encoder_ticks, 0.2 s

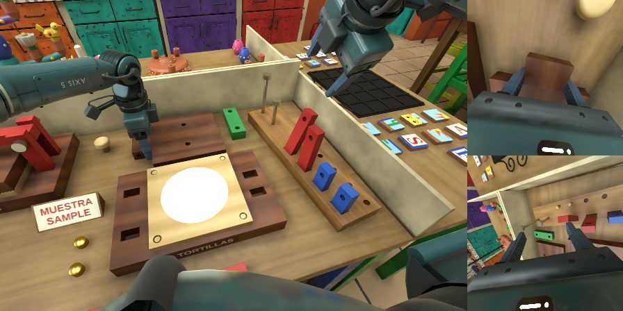R joints 108 68 -79 122 -98 96 139, 450 -298 230, 51 -9 -85, -86 -8 -51, 80. L joints 95 9 -110 55 -74 77 -47, 586 74 13, 0 0 -100, 100 0 0, 71. Torso joints 244. Base. Head -16 46. Camera 107 -22 413, 67 -20 -71, -28 -96 0
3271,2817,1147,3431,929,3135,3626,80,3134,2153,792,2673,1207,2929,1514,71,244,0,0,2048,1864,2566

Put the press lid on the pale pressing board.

3271,2818,1147,3431,929,3135,3626,80,3135,2154,792,2674,1207,2930,1514,61,244,0,0,2048,1864,2566
